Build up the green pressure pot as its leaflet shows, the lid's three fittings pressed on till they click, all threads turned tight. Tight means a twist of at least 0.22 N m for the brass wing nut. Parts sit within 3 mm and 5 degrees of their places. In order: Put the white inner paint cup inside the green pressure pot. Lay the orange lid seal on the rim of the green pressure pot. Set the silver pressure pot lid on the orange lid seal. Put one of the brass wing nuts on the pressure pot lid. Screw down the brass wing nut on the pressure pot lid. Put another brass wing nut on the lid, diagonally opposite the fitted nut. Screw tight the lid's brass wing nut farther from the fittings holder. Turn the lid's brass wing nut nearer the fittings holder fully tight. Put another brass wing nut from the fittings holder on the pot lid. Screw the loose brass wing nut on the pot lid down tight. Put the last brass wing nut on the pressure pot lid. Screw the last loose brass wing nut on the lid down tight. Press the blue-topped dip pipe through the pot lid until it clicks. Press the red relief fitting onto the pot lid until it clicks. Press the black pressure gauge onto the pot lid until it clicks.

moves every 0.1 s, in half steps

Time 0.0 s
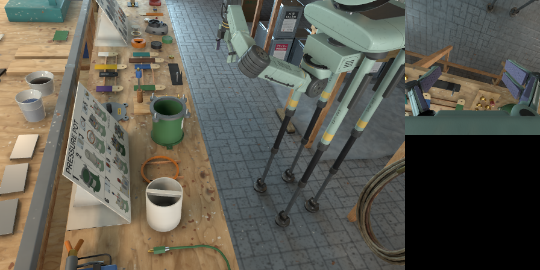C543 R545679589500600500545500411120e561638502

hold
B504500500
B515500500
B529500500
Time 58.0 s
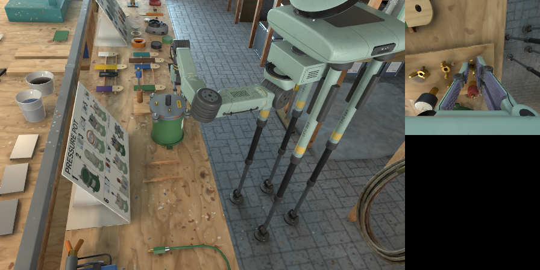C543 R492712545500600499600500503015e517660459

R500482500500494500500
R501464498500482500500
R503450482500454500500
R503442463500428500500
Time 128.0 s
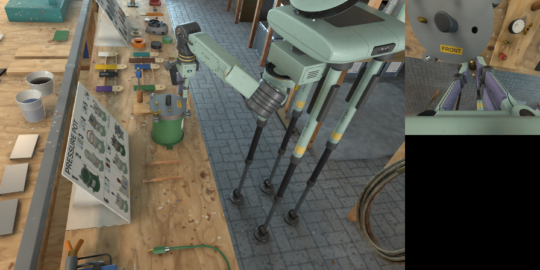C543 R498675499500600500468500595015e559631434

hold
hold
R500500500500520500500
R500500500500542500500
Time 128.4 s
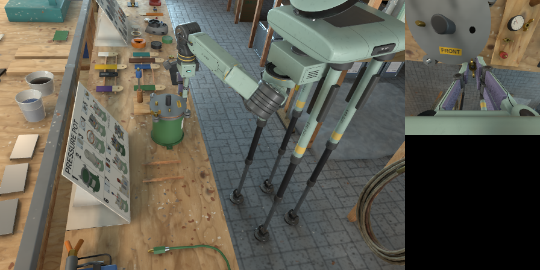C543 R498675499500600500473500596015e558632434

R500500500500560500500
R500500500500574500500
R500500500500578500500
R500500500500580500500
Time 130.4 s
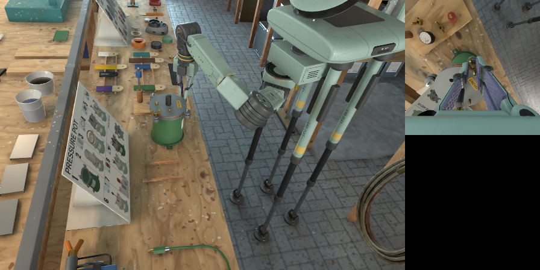C543 R498675499500600500592500460014e552642433

R499500502501520498500e500498500
R499500502501520498500e506488502
R499500502500520500500e506490500
R500500500500520500500e506492500
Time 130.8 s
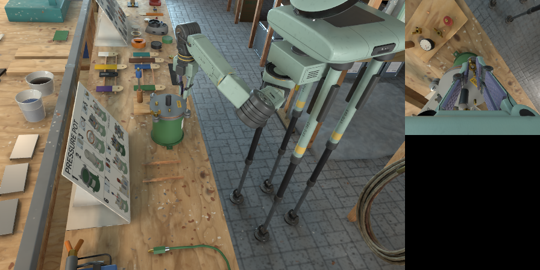C543 R498675499500600500585500448014e553641433

R500500500500520500500
R499500502500520500500
R499500502500520500500
R499500502500520500500
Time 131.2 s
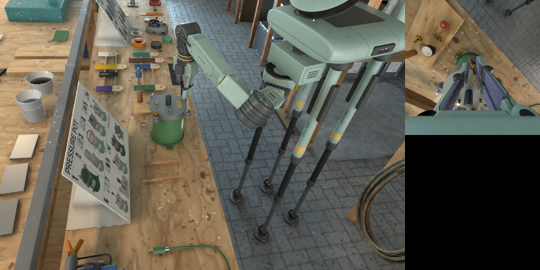C543 R498675499500600500578500437014e552641433

R499500502500520500500
R499500502500522500500
R499500502500522500500e498502499
R499500502500522500500e504492500
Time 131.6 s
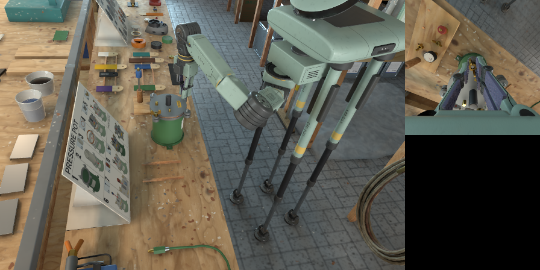C543 R498675500500600500569500428014e552642433

R499500502500522500500e508488501
R499500502500520500500
R500500500500520500500e500500500
R500500500500522500500
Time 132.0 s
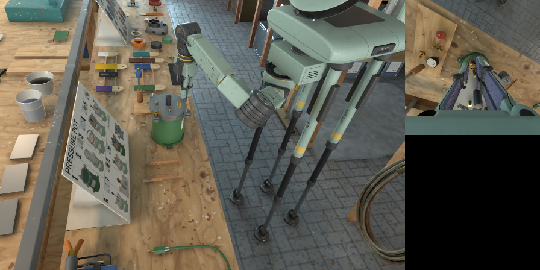C543 R498675500500600500558500418014e553641433

R499500502500522500500
R500500500500496500500
hold
hold
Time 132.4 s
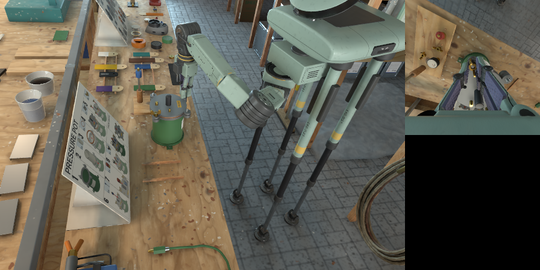C543 R498675500500600500557500418014e552641433

hold
hold
R500500500500512500500
R502500501500528500500
R500500500500534500500e499498502
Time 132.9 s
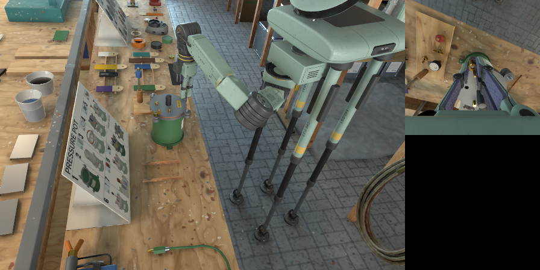C543 R498675500500600500547500412015e552642433

R500500500501532498500e510482502
R500500500501520498500
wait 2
R500500500500504500515
hold
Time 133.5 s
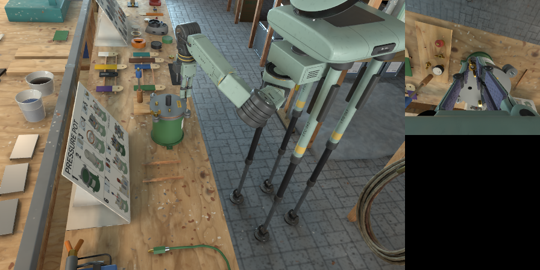C543 R498675499500600500538500408015e553640433

hold
hold
hold
hold
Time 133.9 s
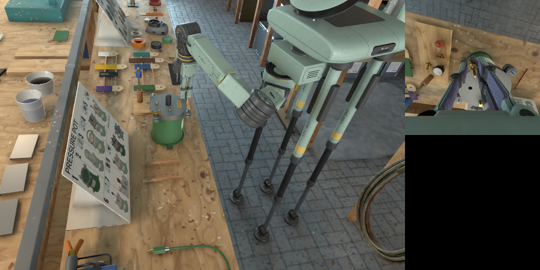C543 R498675500500600500537500407025e553640433

hold
hold
R500496500500500500487
R500474500
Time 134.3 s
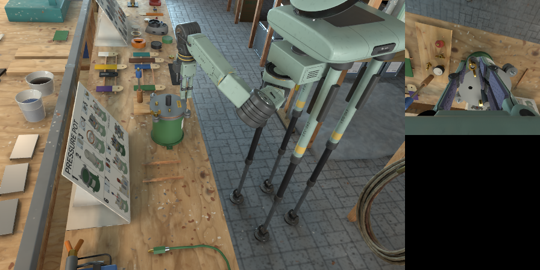C543 R498674499500600500537500407026e553640433

R498452506500504500500
R478454530500512500500
R458472555500520500500
R443508571500520500500
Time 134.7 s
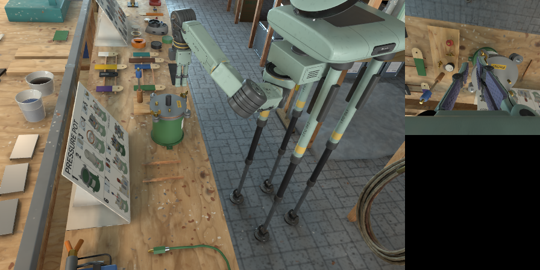C543 R493666506500600500529500404017e546636439

R438538579500518500500e427502556
R437550581500518500500
R437552583499518502500
R440556580501516503500
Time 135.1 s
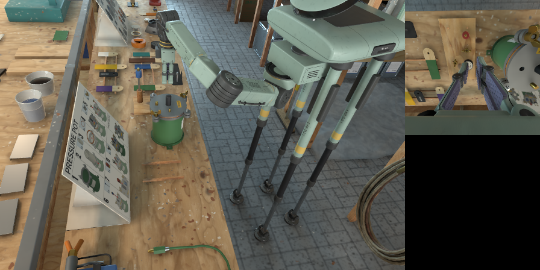C543 R480676523501600499515499401017e530638452

R444558575501516503500
R453564561501516503500
R462572550501516503500
R476574529501512503500
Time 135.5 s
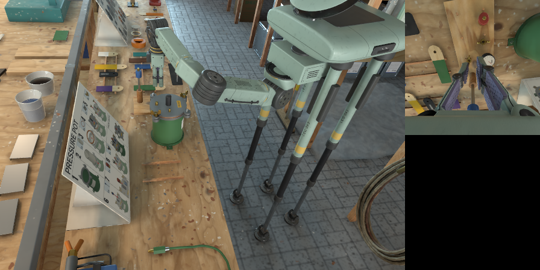C543 R468692538501600500502500400017e518645463

R487570517501510503500
R495552509502508501500
R497532501
R500516500
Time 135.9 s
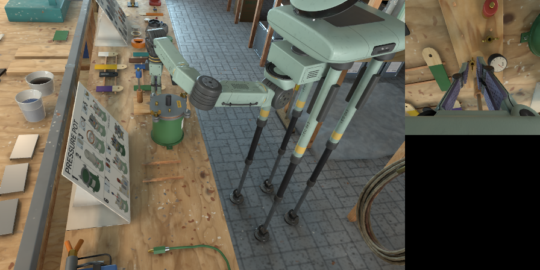C543 R467702539501600500497500400017e516651464

R500508500499500502500
hold
hold
R501500498
hold
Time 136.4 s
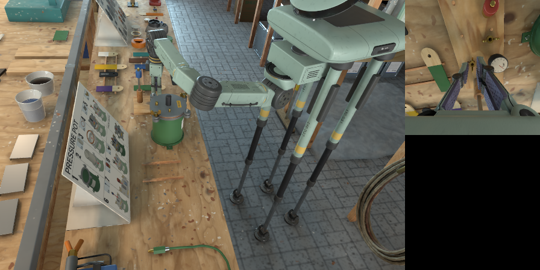C543 R467702539500600500497500400017e516651464

hold
hold
R500520500501502498500
R500538500
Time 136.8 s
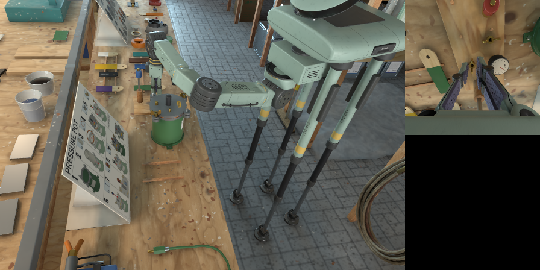C543 R467705539500600500497500400017e516652464

R498538499
R500530500
R500518500
R500510500
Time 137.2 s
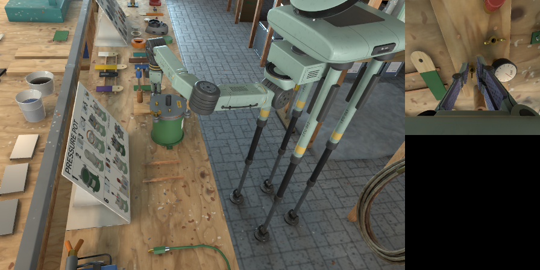C543 R467711539501600500497500400017e515655463

hold
hold
R500500500500500500483
hold
hold
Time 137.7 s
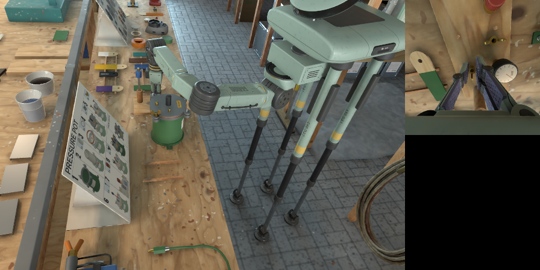C543 R467711539501600500497500400012e515655463

hold
hold
hold
hold
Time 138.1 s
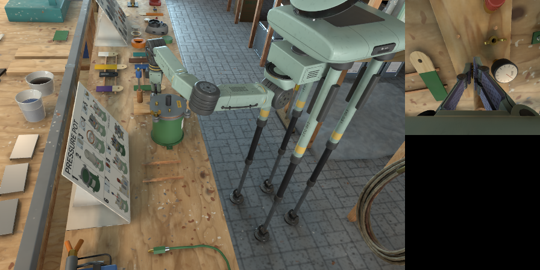C543 R467711539501600500497500400004e515656463

hold
hold
hold
R500482500500494500500
R500462500500480500500
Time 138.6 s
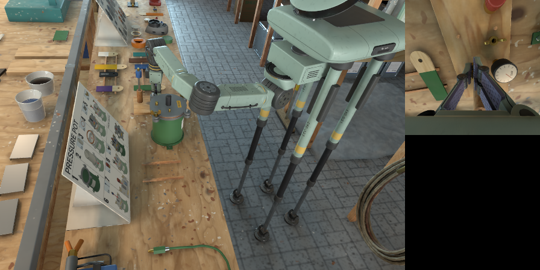C543 R467710539501600500498500400003e516655463

R500442500500450500500
R500432500500424500500
R500424500500410500500
R500426500500410500500
